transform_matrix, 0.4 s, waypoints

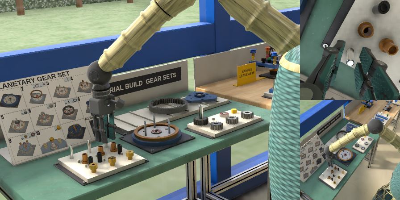R 819 26 62, 0 0 -100, 1 100 0, 28. Camera -224 1076 615, 59 -75 -28, -79 -61 -6
matrix: -1.000 0.005 0.002 0.819 0.005 1.000 -0.003 0.026 -0.002 -0.003 -1.000 0.062; gripper: 0.028

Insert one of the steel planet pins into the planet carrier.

matrix: -1.000 0.005 0.002 0.819 0.005 1.000 -0.003 0.026 -0.002 -0.003 -1.000 0.063; gripper: 0.000
